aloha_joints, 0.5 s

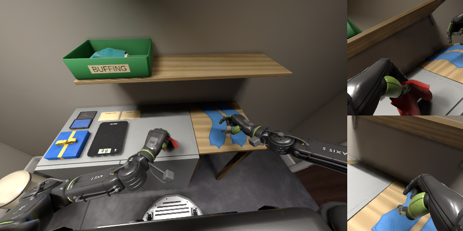R joints 68 90 -101 125 -32 -12 129, 425 -281 910, 35 43 -83, 90 10 43, 17, tips 15 25 124, 15 69 125, 6 43 74, -10 40 66, -21 39 60. L joints 29 35 -73 138 -24 -68 72, 376 -4 918, 49 -35 -80, -77 25 -58, 0, tips 14 -38 125, 16 -53 126, 6 -45 63, -10 -43 56, -22 -42 51. Torso joints 413. Base. Camera 99 -8 1381, 67 -5 -74, -8 -100 0
[0.507, 0.618, -1.277, 2.407, -0.412, -1.189, 1.248, 0.00, 0.014, -0.038, 0.125, 0.016, -0.053, 0.126, 0.006, -0.045, 0.063, -0.010, -0.043, 0.056, -0.022, -0.042, 0.051, 1.184, 1.577, -1.765, 2.178, -0.552, -0.213, 2.255, 0.17, 0.015, 0.025, 0.124, 0.015, 0.069, 0.125, 0.006, 0.043, 0.074, -0.010, 0.040, 0.066, -0.021, 0.039, 0.060, 0.413, 0.000, 0.000, 0.000]

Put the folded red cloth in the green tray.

[0.683, 0.579, -1.115, 2.413, 0.066, -1.376, 1.192, 0.00, 0.016, -0.052, 0.120, 0.019, -0.038, 0.121, 0.006, -0.045, 0.064, -0.010, -0.043, 0.056, -0.022, -0.042, 0.051, 1.185, 1.577, -1.765, 2.178, -0.552, -0.213, 2.254, 0.18, 0.015, 0.025, 0.124, 0.015, 0.069, 0.125, 0.006, 0.043, 0.074, -0.010, 0.040, 0.066, -0.021, 0.039, 0.059, 0.413, 0.000, 0.000, 0.000]
